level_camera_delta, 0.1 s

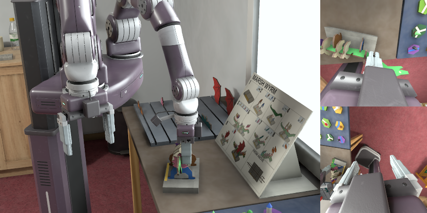R -181 432 931, 0 100 0, -85 0 -53, 94. L 55 619 1194, -1 100 0, -10 0 -100, 5. Base. Camera 719, -1 35 94, 100 4 0

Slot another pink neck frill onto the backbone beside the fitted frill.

R500500500500500500500 L500500500500500500515 B500500500
